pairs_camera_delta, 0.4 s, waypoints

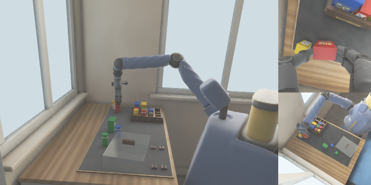R -182 62 1616, -4 95 30, 22 30 -93, 65, tips 0 -44 176, 15 43 178, -15 43 178. Base. Camera 672, 4 -95 -30

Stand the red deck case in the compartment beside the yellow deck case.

position x=+46 y=-73 z=-27 rotation rx=-0.3 ry=+3.0 rz=+1.1 grip=-15 thumb thumb_x=+0 thumb_y=+15 thumb_z=-2 index index_x=+0 index_y=-11 index_z=-1 middle middle_x=+0 middle_y=-11 middle_z=-1 | base forward=+0 left=+0 turn_left=+0.0
